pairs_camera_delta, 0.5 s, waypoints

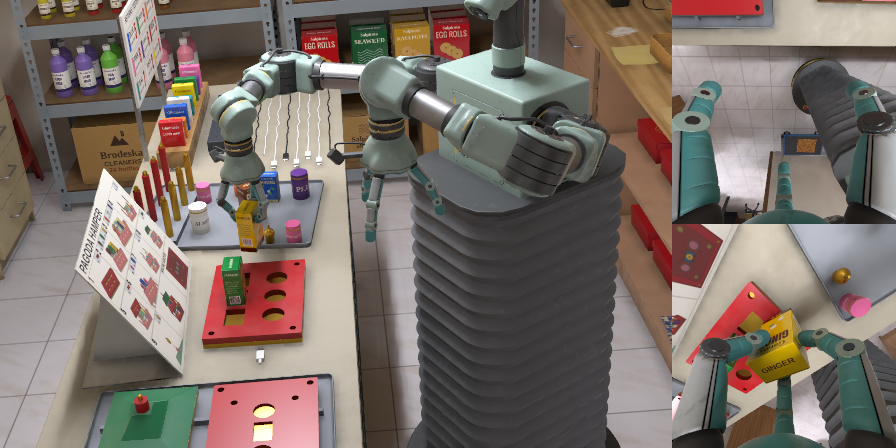R -190 -24 2079, 9 87 49, 96 -21 20, 38, tips 0 -27 146, 22 13 145, -24 14 146. L 97 -21 1657, 8 87 48, -52 -38 77, 142, tips 0 82 147, 71 -41 147, -71 -41 147. Base. Camera 1124, -8 -87 -49

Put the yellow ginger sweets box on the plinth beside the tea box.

R: position x=-26 y=+61 z=-44 rotation rx=-1.7 ry=-12.4 rz=-6.3 grip=-15 thumb thumb_x=+0 thumb_y=+14 thumb_z=-5 index index_x=-13 index_y=-8 index_z=-5 middle middle_x=+15 middle_y=-14 middle_z=-8 | L: position x=+0 y=+1 z=-1 rotation rx=+0.1 ry=+0.0 rz=+0.1 | base forward=+0 left=+0 turn_left=+0.0
